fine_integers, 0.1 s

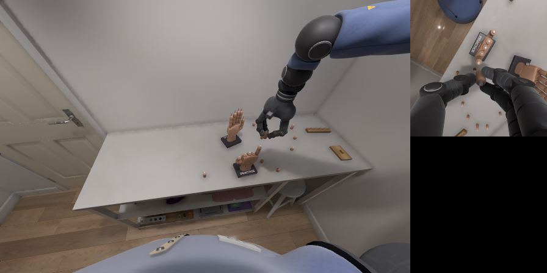R 564 -265 1162, 0 -1 -100, 76 65 0, 6, tips 0 -15 177, 15 14 179, -15 13 178. Base. Camera 134 -4 1607, 67 3 -75, 4 -100 0
56412,-26482,116241,13133,28480,-60,622,0,-1538,17682,1517,1370,17898,-1517,1297,17803,0,0,0

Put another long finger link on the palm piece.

55636,-24355,115476,13262,28518,-20,0,0,-1130,17541,1517,775,17698,-1517,1023,17708,3,3,6
